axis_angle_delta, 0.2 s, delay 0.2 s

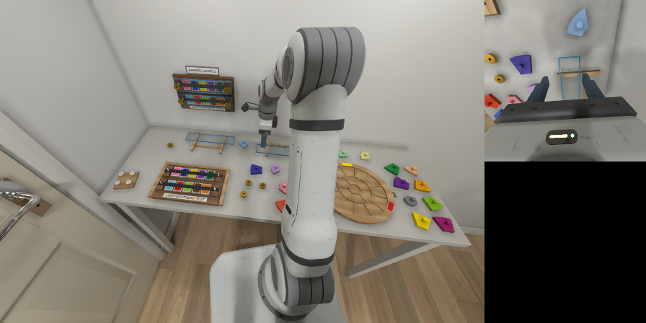R 579 -46 907, 1 0 -100, 96 -29 1, 66. Base. Camera 1 138 1444, 65 -10 -75, -15 -99 0

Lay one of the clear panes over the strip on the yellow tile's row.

position: 0.6 -2.4 -3.2; rotation: -0.98 -0.16 -0.13 0.4
base: 0.0 0.0 0.0
